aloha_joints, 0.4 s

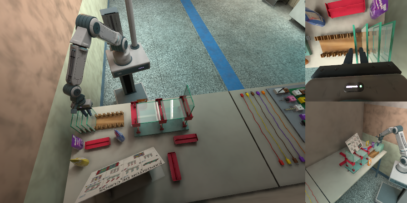R joints 34 37 -6 95 13 40 -36, 522 -349 1002, 17 -4 -98, -21 -98 0, 20. Torso joints 594. Base. Camera 1059 -78 1825, -50 17 -85, 35 94 -1
[0.601, 0.642, -0.107, 1.659, 0.223, 0.699, -0.629, 0.18, 0.594, 0.000, 0.000, 0.000]

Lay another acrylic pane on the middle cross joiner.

[0.600, 0.660, -0.106, 1.662, 0.224, 0.678, -0.631, 0.18, 0.594, 0.000, 0.000, 0.000]
